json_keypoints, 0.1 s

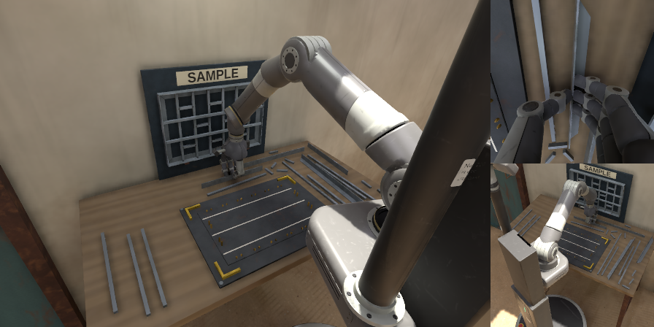R 688 252 29, 7 2 -100, 94 33 7, 0, tips 0 -11 175, 30 9 178, 0 9 177, -30 9 177. Base. Camera -252 412 680, 83 -18 -53, -20 -98 3
{"arm": {"points": [679.8, 249.2, 148.9, 678.3, 248.5, 28.5, 697.1, 255.0, 29.9], "thumb": [0.0, -11.0, 175.0], "index": [30.3, 9.3, 177.5], "middle": [0.0, 9.4, 177.4], "ring": [-30.3, 9.4, 177.4]}, "base": [0.0, 0.0, 0.000]}

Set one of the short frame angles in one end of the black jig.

{"arm": {"points": [679.9, 249.3, 150.7, 678.3, 248.6, 30.3, 697.2, 255.1, 31.7], "thumb": [0.0, 12.2, 162.2], "index": [30.3, -2.6, 172.4], "middle": [0.0, -2.6, 172.4], "ring": [-30.3, -2.6, 172.4]}, "base": [0.2, 0.0, 0.000]}
